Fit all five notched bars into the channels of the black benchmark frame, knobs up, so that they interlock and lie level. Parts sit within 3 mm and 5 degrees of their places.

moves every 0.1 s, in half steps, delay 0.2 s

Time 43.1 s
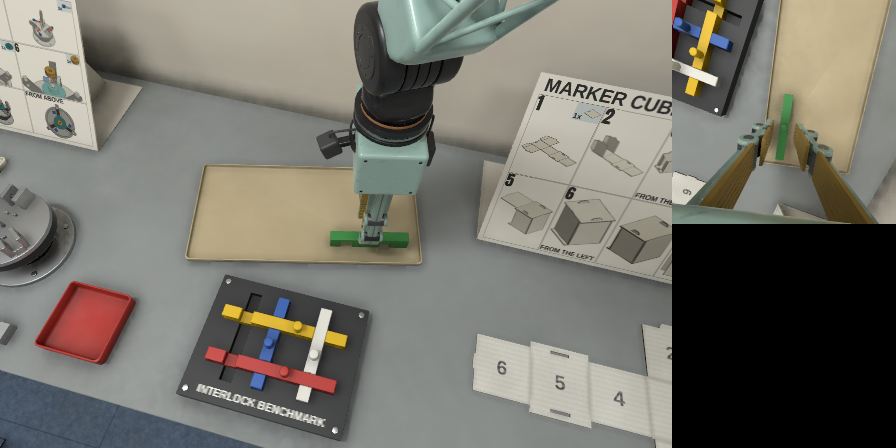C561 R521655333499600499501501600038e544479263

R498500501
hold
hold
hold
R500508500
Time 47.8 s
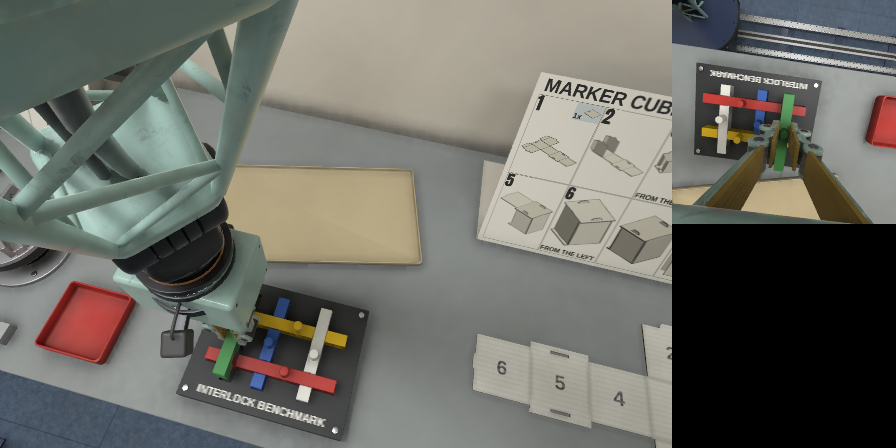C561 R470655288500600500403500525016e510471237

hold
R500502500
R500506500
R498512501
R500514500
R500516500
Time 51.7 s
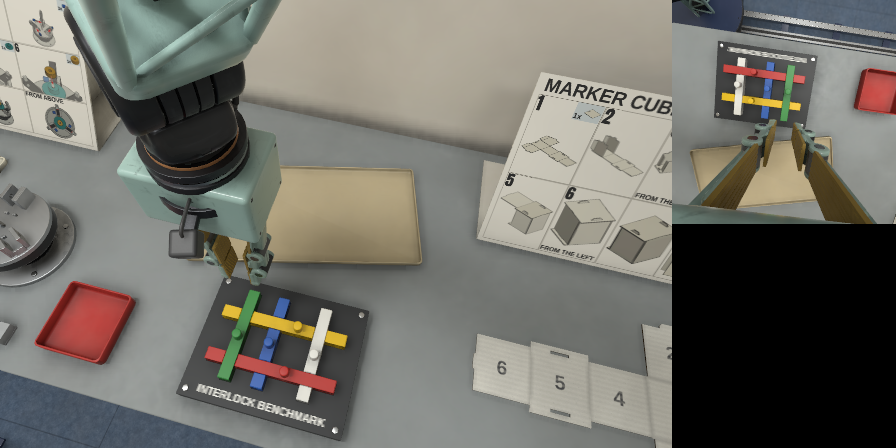C561 R474636305499600500403500525030e520465238

hold
hold
hold
hold
hold
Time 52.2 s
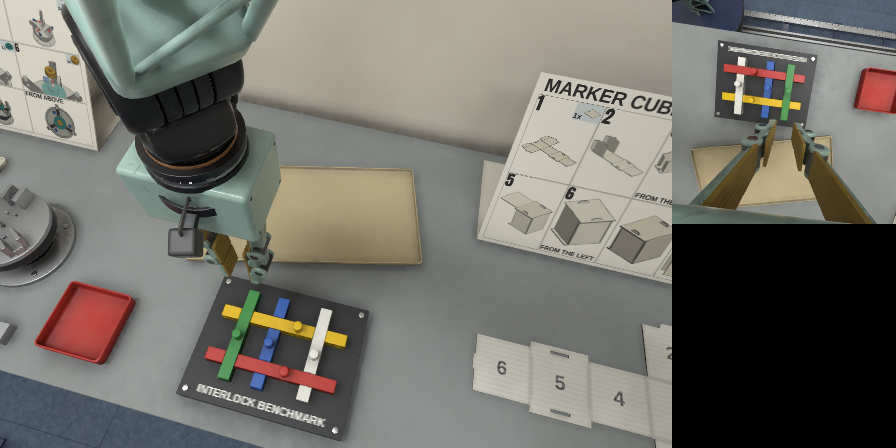C561 R474636305500600500403500525030e520465238

hold
hold
hold
hold
hold
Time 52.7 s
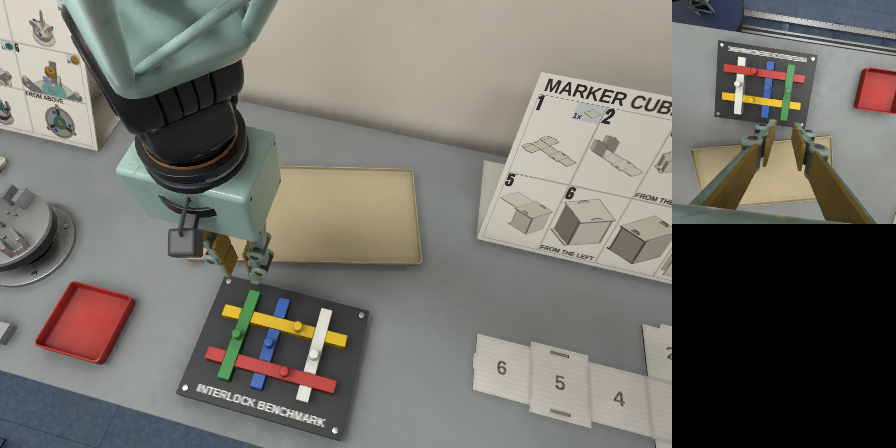C561 R474636305500600500403500525030e520465238

done
